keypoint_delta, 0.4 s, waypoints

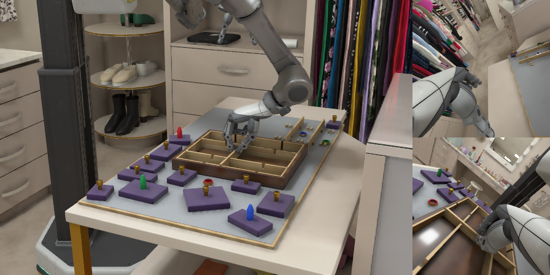R 85 517 1280, -16 99 4, -95 -17 28, 0, tips 18 47 132, 24 62 135, 7 61 134, -11 43 71. L 109 321 1821, 0 100 0, -100 0 0, 104, tips 9 10 133, 25 -112 135, 6 -113 135, -11 -113 131. Base. Camera 563, 0 35 94, 100 0 0

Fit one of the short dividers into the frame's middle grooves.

R500504500500500500500500500t506528484i498486494m498487492r500500501 L500500500 B500500500
